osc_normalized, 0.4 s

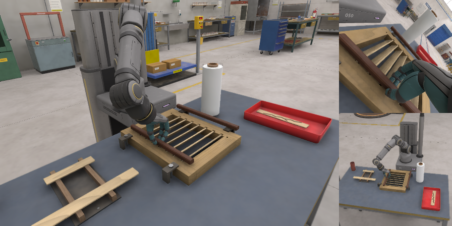R 417 -141 50, -1 0 -100, -2 100 0, 12, tips 13 24 104, 20 49 105, 6 49 105. Base. Camera 859 -496 420, -66 61 -44, 69 72 -3

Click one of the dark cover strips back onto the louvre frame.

[0.000, -0.009, -0.022, 0.000, 0.000, 0.000, 1.00, 0.000, 0.000, 0.000, 0.000, 0.000, 0.000, 0.000, 0.000, 0.000, 0.000, 0.000, 0.000]
